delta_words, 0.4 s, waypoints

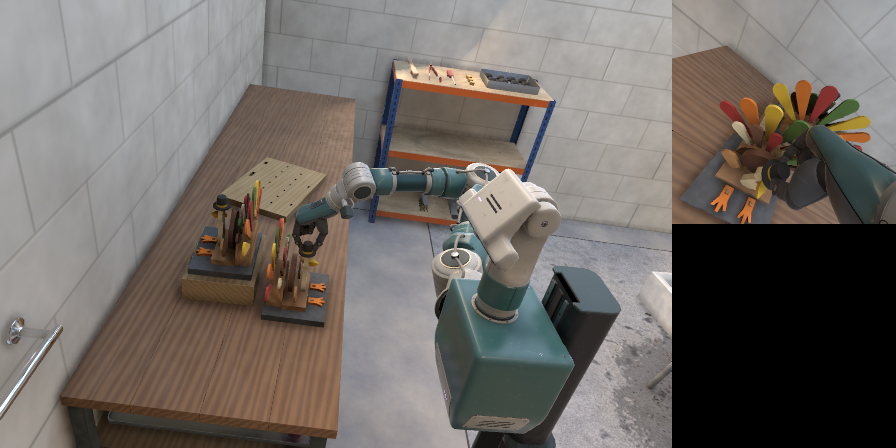R 27 772 1083, 1 100 2, -100 1 8, 11, tips 16 29 124, 16 64 125, 7 45 63, -10 43 56, -22 42 51. Base. Camera 960, 7 54 84, 99 -13 0

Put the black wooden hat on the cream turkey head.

R down 6 tipaway 0 open 1t500499500i500501500m500499500r500500500l501500500 B500500500
